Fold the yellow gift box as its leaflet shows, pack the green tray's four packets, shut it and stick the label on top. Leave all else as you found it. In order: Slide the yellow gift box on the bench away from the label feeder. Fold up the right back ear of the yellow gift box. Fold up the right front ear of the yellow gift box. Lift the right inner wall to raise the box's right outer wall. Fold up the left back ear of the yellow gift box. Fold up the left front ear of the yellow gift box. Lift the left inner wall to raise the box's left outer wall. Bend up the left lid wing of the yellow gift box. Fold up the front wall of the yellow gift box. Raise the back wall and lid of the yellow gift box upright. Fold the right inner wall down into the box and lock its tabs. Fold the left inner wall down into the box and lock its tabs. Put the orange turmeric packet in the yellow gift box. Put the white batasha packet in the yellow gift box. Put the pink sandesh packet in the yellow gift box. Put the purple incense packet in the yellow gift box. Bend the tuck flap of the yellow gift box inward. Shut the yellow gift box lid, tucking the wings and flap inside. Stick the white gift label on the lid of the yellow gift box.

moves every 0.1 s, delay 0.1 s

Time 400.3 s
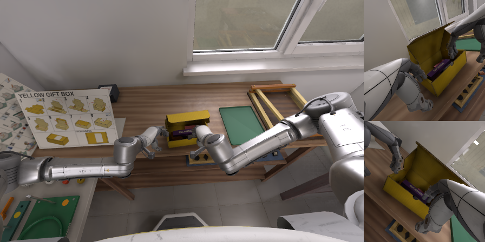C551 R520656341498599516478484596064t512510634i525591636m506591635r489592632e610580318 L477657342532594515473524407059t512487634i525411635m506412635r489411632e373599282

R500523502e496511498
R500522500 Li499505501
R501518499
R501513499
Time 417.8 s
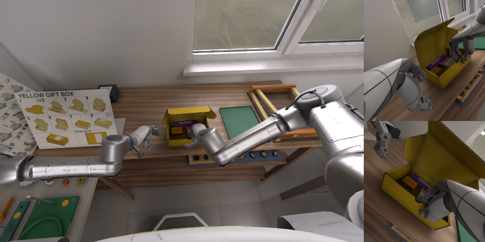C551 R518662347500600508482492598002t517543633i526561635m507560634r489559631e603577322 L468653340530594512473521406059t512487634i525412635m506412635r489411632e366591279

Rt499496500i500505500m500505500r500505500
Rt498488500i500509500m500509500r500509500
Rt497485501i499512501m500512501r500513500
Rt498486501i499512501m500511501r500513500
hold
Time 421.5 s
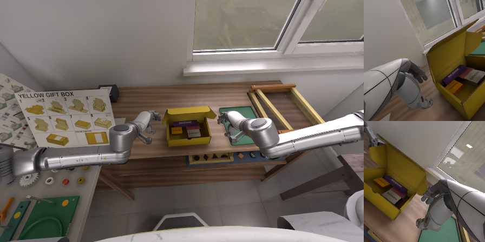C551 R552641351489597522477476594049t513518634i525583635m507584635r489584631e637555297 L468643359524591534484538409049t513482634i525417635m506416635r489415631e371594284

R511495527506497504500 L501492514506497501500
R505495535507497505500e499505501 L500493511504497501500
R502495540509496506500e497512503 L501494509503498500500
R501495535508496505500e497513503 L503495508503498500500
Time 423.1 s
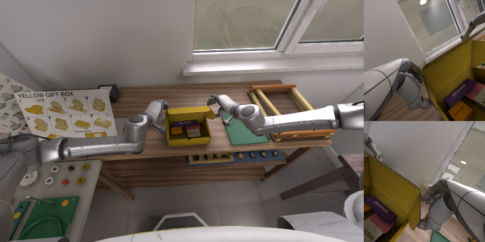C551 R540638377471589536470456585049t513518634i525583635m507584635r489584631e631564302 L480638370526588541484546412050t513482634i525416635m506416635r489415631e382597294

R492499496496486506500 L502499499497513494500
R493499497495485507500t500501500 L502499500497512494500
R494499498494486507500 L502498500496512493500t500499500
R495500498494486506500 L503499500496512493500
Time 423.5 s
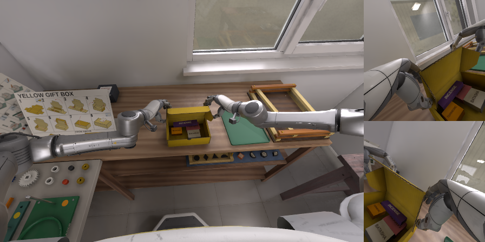C551 R536638375457588522457459580050t513517634i525583635m507584635r489584631e633570298 L482638370540586530471543415050t513483634i525416635m506416635r489415631e378593292

R495500498494487506500 L504499500497511493500
R492501499495491507500 L506500501497508493500
R490500500496495507500t500502499 L507501502498505494500
R492500500 L505500501
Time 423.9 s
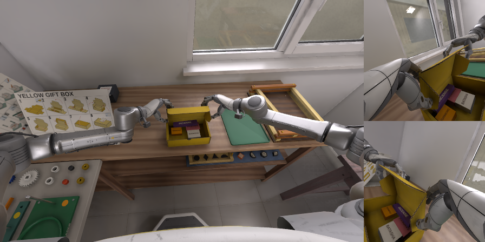C551 R533638375447584507448461576050t513517634i525583635m507584635r489584631e631587292 L485638370552583519463542417051t513483634i525416635m506416635r489415631e377592292

Lt500498500
hold
hold
Rt500503500
R498501496501497500500 L501503497501503501500
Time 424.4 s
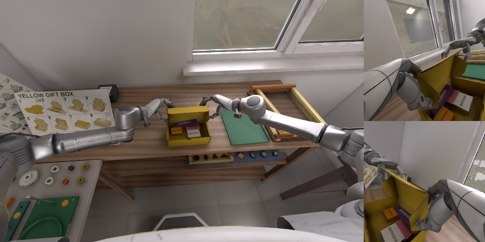C551 R532639375445583506448460576050t513517634i525583635m507584635r489584631e630590292 L486638370554582518463542418050t513483634i525416635m506416635r489415631e378594292

R497506492504492499500 L502509492504510503500t500498500
R497509490506488497500 L503512488506514505500
R497509490506487497500t500503501e490517498 L503514487507514506500
R497510490505489497500e491516497 L503516488508511506500
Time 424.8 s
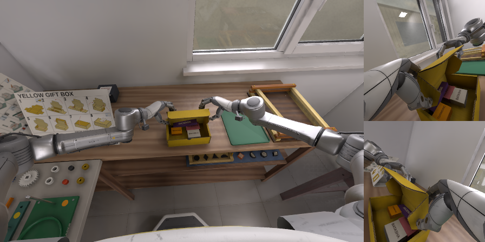C551 R531641372446584504439458567050t513518634i525583635m507584635r489584631e628594290 L487642368552584516451545425049t513482634i525416635m506416635r489415631e378594292

R498510491506493497500e493514496 L503519487511506506500
R498512491508495498500e495514493 L498513489510503504500t500503500i500498500m500496500r500496500
R498514490510497498500t501505499e496516489 L488498493t499505500i500497500
R503508491508499498500e500511488 L482489495500500501500i500497500m500496500
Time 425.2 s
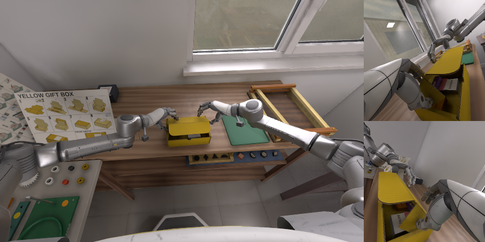C551 R530646369449586506430455555050t513517635i525583635m507584635r489584631e626601287 L487649363547585522439550438052t513483634i525413636m506415635r489414631e378600287

R510493496504500499500 L483489495498498501500t500503500i500498500
R513482498502501499500t500499500 L483494492497496501500t500501500i501500500
R510479495501503499500t499497500 L481498488495494501500i500501500
R504475491501506499500 L478499484494492502500
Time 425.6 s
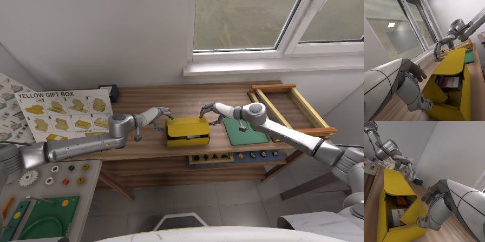C551 R534645367451586513428452551046t514521634i525583635m507584635r489584631e629600283 L480645361545586522440548436060t512487634i525411636m506411635r489412631e372594285

R499471487501508498500 L477500482494491502500
R497470486502509498500t500498500i500501500 L480502482493491502500e487481496
R496473486502508498500 L487505482492491502500e492482502
R493478488501507498500 L495507483491489503500e498488505
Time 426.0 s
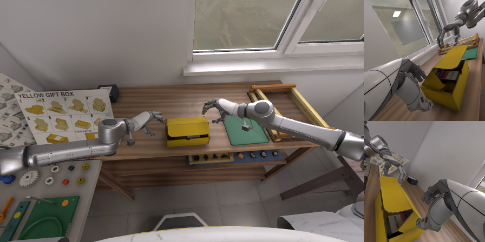C551 R535633363455587520433453558049t513518634i525583635m507584635r489584631e637585284 L470646354540589519448540424060t512487634i525412636m506411635r489412631e365587281

R489482489501507499500 L502511482490488503500e504496508
R486487490501507499500 L506512482491489503500
R483494490501507499500e483460532 L507510484493491503500
R475497489501508498500t500499500i500501500m500501500r500501500e475476535 L508509489495494503500
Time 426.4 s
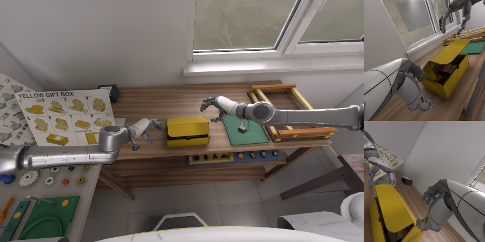C551 R530626359459587527440452564050t513518634i525584635m507584635r489584631e637559295 L470651346534593513461527412060t512487634i525412636m506411635r489412631e366585283

R464498486502511497500e465492541 L510508494497497502500
R457500484502514496500m500501500r500501500e455504546 L511507498499498501500
R453501483502514495500r500501500e447517546 L510506499
R458500484503512496500e447521539 L507506499
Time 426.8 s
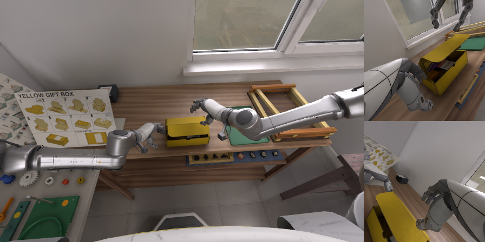C551 R516625354467588535449452572052t513517634i525585635m507585635r489585631e623553312 L474655344531595510467521408060t512487634i525412636m506411635r489412631e369588286

R467499487502510497500 L505506499
R476500490502507498500 L504507499
R483500492501505499500 L502509499i501499500
R488503494501504499500 L501511498
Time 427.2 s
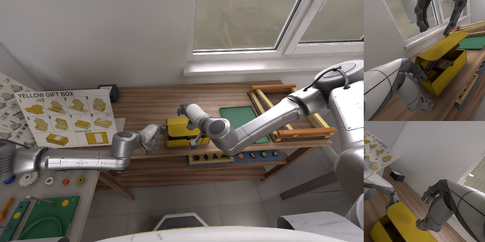C551 R503625349477588541458453578052t513517634i525585635m507585635r489586631e606561325 L476657344531594511467521408059t512487634i524412635m506411635r489412631e372592287

R491508497501503499500 L501511499
R495509499e489507504
hold
Li499501501
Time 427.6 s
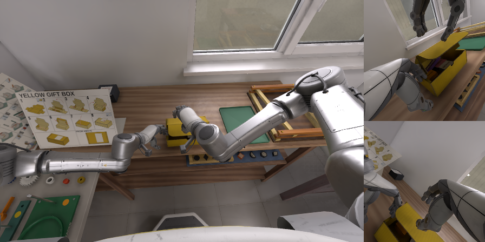C551 R499628348480588543461452579052t513517634i525585635m507585635r489586631e599566329 L476658344532594513467524409060t512487634i526411635m506411635r489412631e372594286

hold
hold
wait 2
R501500502
hold
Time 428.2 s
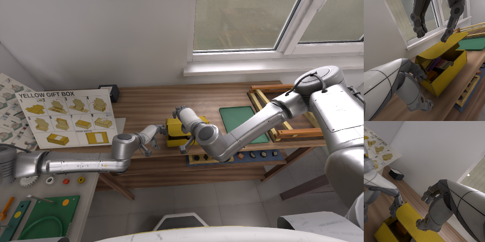C551 R499628349480588543461452579052t513517634i525585635m507585635r489586631e598566329 L476658344532594514467524409060t512487634i525411635m506411635r489412631e372594285

R501500501 Li499501502
hold
hold
R500501499 L502504500
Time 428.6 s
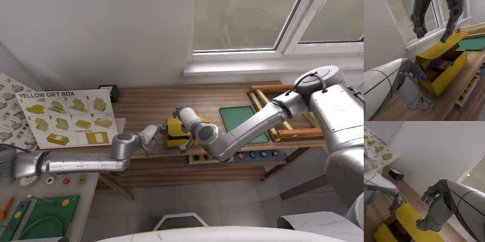C551 R499628349480588543461452579052t513517634i525585635m507585635r489586631e598566329 L476657344532594514467525409060t512487634i525412636m506411635r489412631e372594285

R500502499 L501499499
R500502498500501500500 L500499497496501501500
R499502497 L498500494i500500499
R498501496 L498506494499501501500i501500499e500497502
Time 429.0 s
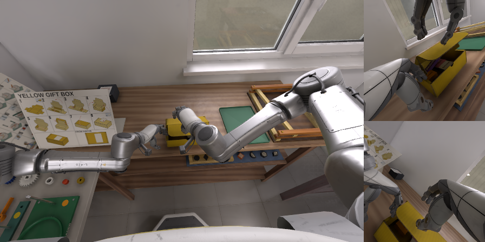C551 R498629348480588543462452579052t513517634i525585635m507585635r489586631e598567328 L476657343532594511467522408060t512487634i524412637m506411635r489412631e371592285

R499503496 L499511496i501502499
R500509500501500501500 L499510497
R500516505502500501500 L500509498i500506500
R501517508e498510498 Li499509500
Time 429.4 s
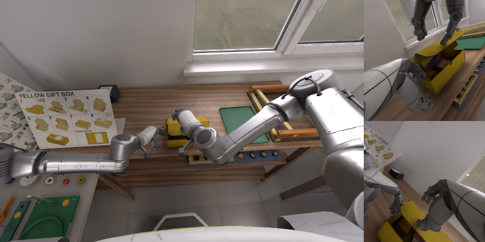C551 R498632348480587544462451579052t513517634i525585635m507585635r489586631e597571328 L475658343532594512466523409063t512487634i526405635m506411635r489412631e371593285

R501515508501500501500e497507499 Li499510500
R500513508499500500500e498503500 Li499511500
R499512510496500499500e497498502 Li498511500
R499511514495500498500 Li498512500
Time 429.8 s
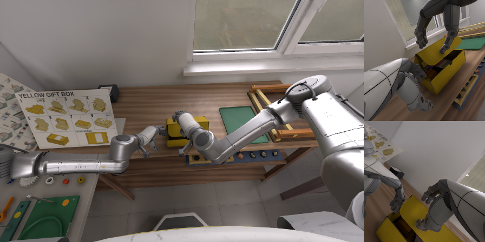C551 R497638351480587545462451579052t513516634i525585635m507585635r489586631e596573328 L475658343533594513467524409062t512487634i526406635m506411635r489412631e371593284

R499510514494500497500 Li498513500
R500506510 Li498514500
R500502504 Li498515500
Li498516500
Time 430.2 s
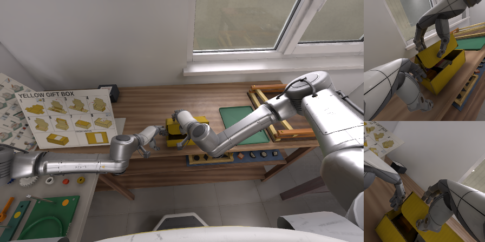C551 R497642356483591538461459582053t513516634i525585635m507585635r489586631e595571329 L475658343533594513466524409062t512487634i525407635m506411635r489412631e371593284

Rt500501501 Li498517500
R501501500500500500500 Li498517500
R500507500496500498500 Li498518499
R499512500493500497500
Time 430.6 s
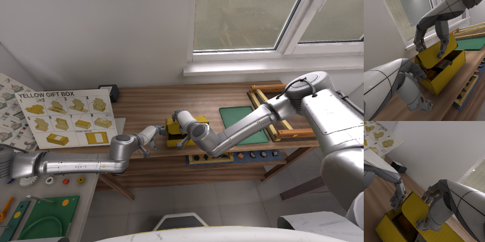C551 R497643356483592536461460583054t513515635i525585635m507585635r489586631e595571329 L475658343533594513466524409061t512487634i525408636m506411635r489412631e371593284

R500514499494500497500e493498503 Li498519499
R501517497
R501521493501499500500t500505499m500496500r500497500 Li498520498
R502523491504499502500t501509499i499491500r500495500
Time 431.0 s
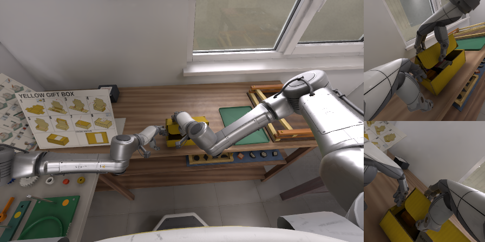C551 R497646356485593532461464585061t513515635i525594635m506591635r489586631e593570330 L475658343532594513466524409061t512487634i525408636m506411635r489412631e371593285

R502521492t500508499r500499500 Li498521498
R501519494t500506499r500499500
R500517495496499498500t500504499r500499500 Li499522497
Rt500503500r500499500
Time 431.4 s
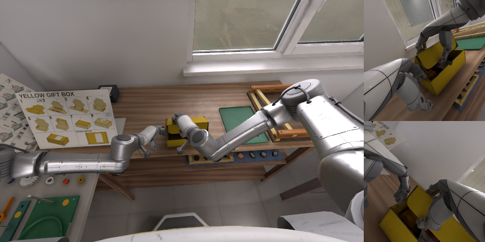C551 R497648356482590539462457582061t514520634i524599634m506595636r488589631e594576328 L475658344532594513466525409061t512487634i525409636m506411635r489412631e371593285

Rt500503500
R500516496494499497500t500502500i500489501m500491500r500499500 Lt500501500m500499500r500498501
R499512499490499496500t500501500i500496501m500497500r500499500 L498507496494501498500
R498508502486499494500i500499500m500499500 L497506496493502495500i498522497r500499500
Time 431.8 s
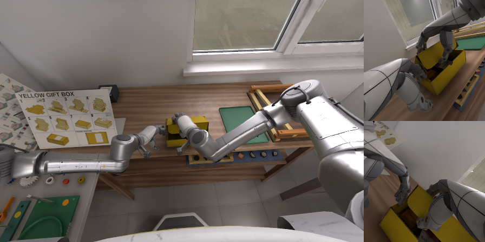C551 R497648355483591539462458582061t514520634i524599634m506596636r488590631e593577328 L475658344533594513467524409061t512488634i525410635m506411635r489410631e371593285

R496498507487500494500t500501500e490474511 L496504496494502494500
R497491507489500494500 L497503495495502494500i497520497
R497490506491499495500t500501500i501496501m501500500r500501500 L497502496i497517498
R498492505493499496500t500506499i501493501m501498500 L499501497497501499500i498507499
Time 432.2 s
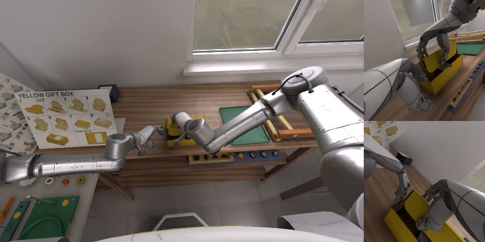C551 R496648356490597522459476588064t513516634i524598634m506595635r488589631e591568331 L475657342542591507466523409053t512488634i524426633m506410635r489410631e368593280

R499495503496500498500t501509499i501492501m501497500 Li500492502
Rt501509499i500494500 L501501500i501483502
Rt501508499 L502504499i502483502
Rt500507499 L502506499i502485501
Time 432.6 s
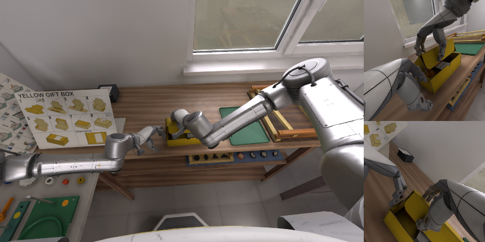C551 R496647357492598517458481589061t513517634i524596635m507594636r488589631e590563332 L474658341542591505466521408056t512488634i523421634m506410635r489410631e368592280

Rt500506500i500495501m500498500r500499500 L502504499i502487501
Rt500506500 Li502489500
Rt500506500 Li502490500
Rt500505500i501496500
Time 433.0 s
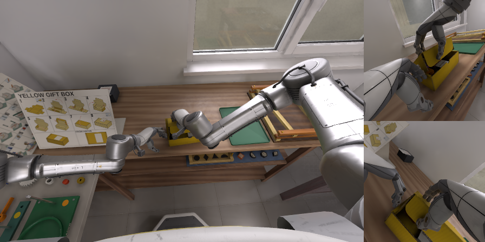C551 R496647357493598517458481589059t513519634i524595636m507593636r488589631e590563332 L475660341542591505466521408061t512488634i524411635m506410635r489410631e369594280

R500502498t500502500i501498500m500499500 Li502493500
R500505498501499501500t500501500
R500508499503499501500i501499500m500500499
R501509498504500502500
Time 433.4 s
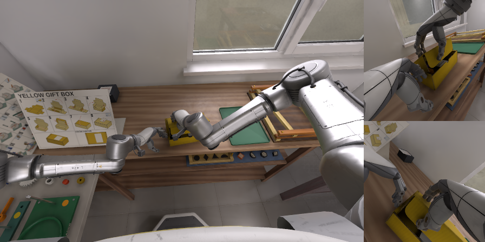C551 R496648357492598519458480589062t513516634i524594636m506593635r488589631e590564332 L475660341542591505466521408063t512488634i525408636m506410635r489410631e369594280

R501510497504500502500t501508499i501498500m500499500 Li501497500
R501510496505500502500t501510499i500497500e501516496
R502510495505500503500t501509499e501515496 Li501499500
R501507496503499502500t501508499i500496500m500497500e501510497 Li500500499
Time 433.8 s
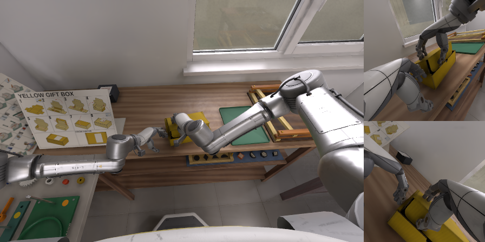C551 R496651357489596526459472587061t513518634i524595635m506595635r488589631e591570330 L475660341542591505466521408064t512488634i526406636m506410635r489410631e369594280

Rt500507499 Li500501500
R500502499500500500500t500506499 Li500501500
Rt500504499i500497500m501498500 L500500499i500502500
Rt500503499i501498500
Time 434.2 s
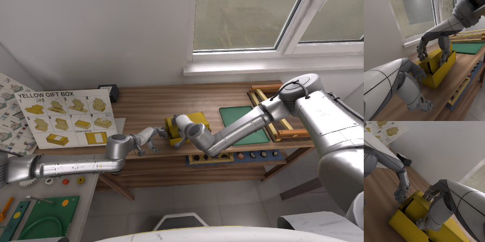C551 R496652356487595528460469586060t513518634i524594635m506595635r488589631e591573329 L475660341542591505466521408063t512488634i525408635m506410635r489410631e369594280

Rt500502500 Li500502500
R501501498498499499500t500501500i500499500m500499500
R501500497492499496500 Li499501500
R501499496486500493500t500499500i499500500m500499500
R502499495486500493500m500499500r500501500
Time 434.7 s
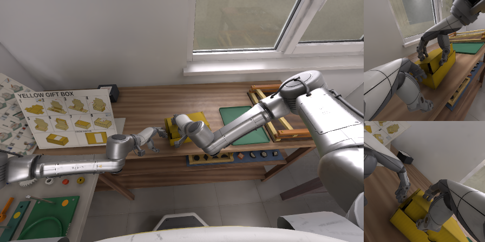C551 R496652355490597521459477588064t513516634i524596635m506597635r488589631e591571330 L475660341542591505466521408062t512488634i525410635m506410635r489410631e369594280

R502501494488500494500i500501500m500499500r500502500e491479507
R503505494492500496500t500499500m500501500e492487505
R503508495495500497500t500497500i500503500m500501500r500504500
R502511495497500498500t499491500i500506500m500504500r500508500
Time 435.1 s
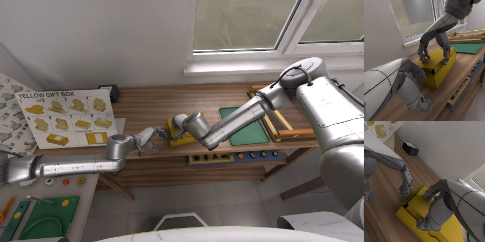C551 R498654353498600506458493590066t513516634i524598635m506600634r488590631e588563333 L475660341542591505466521408062t512488634i525410635m506410635r489410631e369594280

R502511497t498486500i501510500m500508501r500511500
R501507498t498488500i501508500m500508501
R501504498i501501500m500508501
Ri500496500m500507501
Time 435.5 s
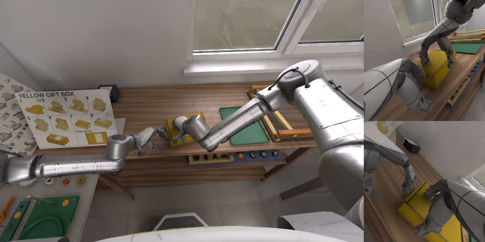C551 R498656352499600505458494590087t511503634i525608635m506604634r488601631e587565333 L475660341542591505466521408062t512488634i525410635m506410635r489410631e369594281

Rt500499500i500496500m501507501
R501501501t500499500i500497500m501507502 L499497500
R501487501m501508502 L493483497
R502471502t500501500i500497500m500499501r500498500e503473503 L487469494501501502500t500498500i500502500m500502500r500502500
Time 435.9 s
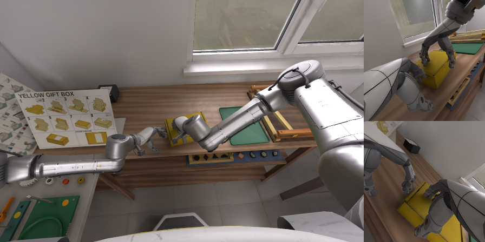C551 R498655352499600505458495590088t510501634i525602635m507608636r488602631e587565333 L474659341542591505466521408062t512488634i525410635m506410635r489410631e369594280

R509466504500501500500t500502500m500493499e511471500 L488462491504504505500t500496500m500501500
R517469505502503501500t501503500i500496500m500491499r500497500e518476496 L493463489506507507500t501487499i500507500m500504500r500505500
R527472509503505501500t501504500i500496500m500491499r500496500e525479492 L499468489507508509500t500498500i500503500m500502500r500502500
R535473513504506501500t501505500i500495500m500495500r500495500e531481488 L502473490507509510500t500499500i500504500m500505500r500504500e499483507
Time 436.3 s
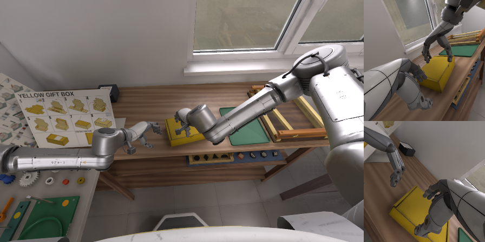C551 R503642354498600507460493592081t511503634i525599635m507602635r488599631e593554332 L470644338535593509458524412050t514480634i524415635m506413635r489414631e363580281

R539473515505507502500t501505500i500495500m500495500r500495500e534481484 L502475491507509510500t500500501i500503500m500505500r500504500e499469513
R539472514505507502500t501505500i500494500m500495500r500495500e534480482 L501476490508509510500t500493499i500504500m500501500r500505500
R540471515505507501500t501505500i500494500m500495500r500495500e533481480 L502476490508510510500t501480496i500510499m500503499r500505500
R537474513505507501500t501504500m500495500r500496500e530484480 L502478490507509509500t500499500i500502500m500503500r500502500
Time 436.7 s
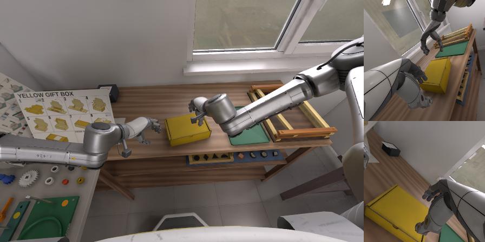C551 R519630361496599514470486594068t512509634i525592635m507595635r488593631e607545325 L469633334522596516443526422043t514477634i524419635m506417635r489418631e361567285

R523483508m500495500e516488488 L501485493504505506500t499500500i500501500m500502500r500502500
R507495502501502500500t500504500i500497500m500499500 Lt500490498i500507499m500505499
Rt501512499i500493500m500498500 L499499500t499503500i500500501m500502500
Rt500501500i500499500m500499500 Li500498501
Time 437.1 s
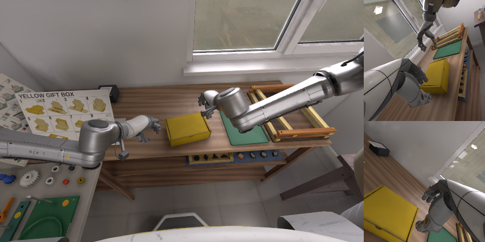C551 R527625364496598518476482595055t513516634i525586635m507590635r488590631e615541320 L469629332517597520436526427027t516468632i525426635m506422634r489421631e361561288

Rt499497500i500503500m500498500 Lm500499501
Lt499504501
R501499497
R500499496 L501499498
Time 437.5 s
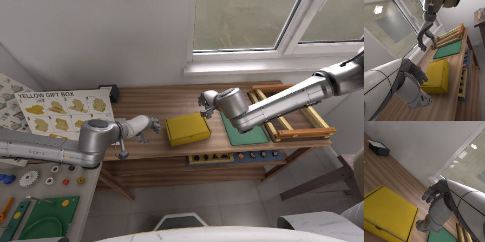C551 R527625364497598518476482595058t513514634i525588635m507589635r488590631e615541320 L469629332517597519436526427039t514477634i525422636m506421635r489421631e361561287

hold
R500499499
hold
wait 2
R500501498499499500500
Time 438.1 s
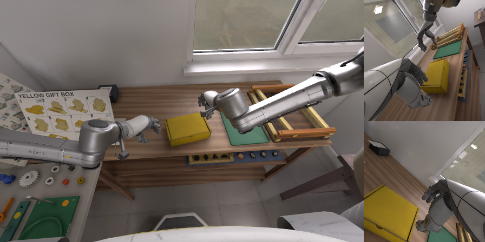C551 R527625364497598518476482595059t513514634i525588635m507589635r488590631e615541319 L469628332517597519436526427040t514478634i525422636m506421635r489421631e362561287

R498504497498496499500e501504500
R497508495496494498500e503510499
R496511493494491498500e504515497
R495514491493488498500e506518496
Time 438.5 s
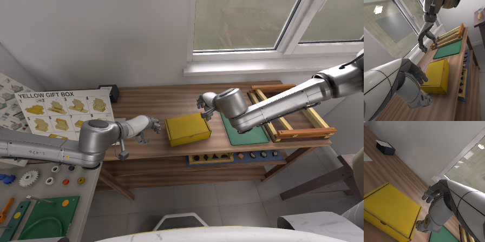C551 R526627362498599513469487594059t513514634i525588635m507589635r488590631e615543319 L469628332517597519436526427040t514478634i525422636m506421635r489421631e362560287

R493514490492486499500e506519496 L501499499
R491514490492483500500e506522495
R490514490493480503500e510525491
R489511490494478506500e509527490
